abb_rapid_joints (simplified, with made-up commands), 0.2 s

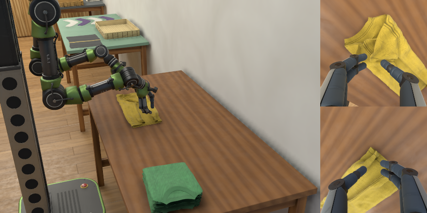R joints 2 -9 112 33 -62 124, 511 -181 78, 27 0 -96, -67 -72 -18, 31, tips 0 -24 145, 12 23 146, -12 23 147. L joints -9 -16 121 26 -62 132, 446 123 85, 23 0 -97, 63 -76 15, 31, tips 0 25 145, 12 -23 147, -12 -23 147. Torso joints 671. Base. Camera 62 -1770 876, 27 86 -43, 95 -31 -3
T_ROB_R: MoveAbsJ [1.7,-8.7,112.2,32.6,-62.5,123.7], v10, fine, tool0;
T_ROB_R: g_MoveTo 30.5;
T_ROB_R: Set_thumb [0.0,-24.4,145.3];
T_ROB_R: Set_index [11.5,23.2,146.4];
T_ROB_R: Set_middle [-11.5,23.2,146.8];
T_ROB_L: MoveAbsJ [-9.3,-16.4,120.9,26.4,-61.9,132.1], v10, fine, tool0;
T_ROB_L: g_MoveTo 30.6;
T_ROB_L: Set_thumb [0.0,24.6,145.4];
T_ROB_L: Set_index [11.5,-23.0,146.7];
T_ROB_L: Set_middle [-11.5,-23.3,146.5];
Set_torso [670.9];
Set_base [0.0,0.0,0.0];

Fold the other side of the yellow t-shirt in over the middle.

T_ROB_R: MoveAbsJ [1.6,-3.2,109.8,35.0,-74.0,119.0], v150, fine, tool0;
T_ROB_R: g_MoveTo 30.6;
T_ROB_R: Set_thumb [0.0,-24.5,145.2];
T_ROB_R: Set_index [11.5,23.2,146.2];
T_ROB_R: Set_middle [-11.5,23.6,146.8];
T_ROB_L: MoveAbsJ [-5.9,-9.7,117.8,31.5,-73.8,124.1], v150, fine, tool0;
T_ROB_L: g_MoveTo 30.7;
T_ROB_L: Set_thumb [0.0,24.7,145.4];
T_ROB_L: Set_index [11.5,-22.9,146.8];
T_ROB_L: Set_middle [-11.5,-23.4,146.5];
Set_base [-0.1,0.0,0.0];
